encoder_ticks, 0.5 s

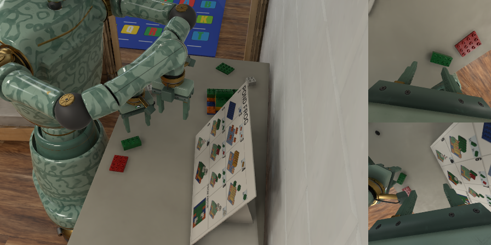R joints 110 13 -80 80 -134 128 105, 557 -38 960, 0 -1 -100, 99 12 0, 67. L joints 107 9 -102 108 116 -94 93, 406 -23 813, 0 0 -100, -57 -82 0, 61. Torso joints 200. Base. Camera 999 -776 1790, -34 61 -71, 88 48 0
3294,2198,1143,2957,526,3508,3238,67,3262,2147,889,3282,3367,983,3107,61,200,0,0,2048

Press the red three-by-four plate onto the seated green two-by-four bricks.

3293,2199,1144,2957,525,3508,3238,67,3288,1938,854,3084,3410,1049,3510,61,200,0,0,2048
